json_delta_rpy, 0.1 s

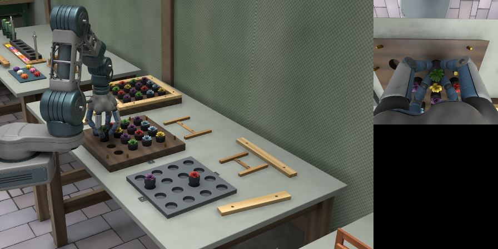R 377 178 66, 0 0 -100, 50 87 0, 33, tips 0 -24 157, 27 0 157, 0 28 157, -25 0 157. Base. Camera 88 -1547 894, 31 85 -42, 94 -34 1

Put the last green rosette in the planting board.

{"arm": {"position": {"x": 0.1, "y": 0.0, "z": -5.3}, "grip": 0.11}}
